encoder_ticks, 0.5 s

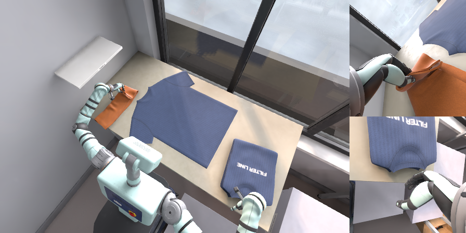R joints -57 80 94 115 158 -141 104, 272 -502 131, -50 34 -80, 55 -59 -59, 43, tips 13 12 104, 18 67 105, 3 67 105. L joints 29 79 12 87 101 -71 14, 607 511 61, 21 -3 -98, -97 13 -21, 1, tips 13 -30 105, 18 -44 106, 4 -43 104. Torso joints 90. Base. Camera 140 -255 1151, 38 25 -89, 50 -87 -3
1400,2954,3114,3355,3841,445,3227,43,13,12,104,18,67,105,3,67,105,2383,2952,2188,3042,3194,1243,2212,1,13,-30,105,18,-44,106,4,-43,104,90,0,0,2048

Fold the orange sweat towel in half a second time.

1400,2955,3113,3355,3840,445,3227,42,13,12,104,18,67,105,3,67,105,2182,2931,2376,3148,3214,1244,2210,0,19,-70,80,15,-16,90,4,-31,97,90,0,0,2048
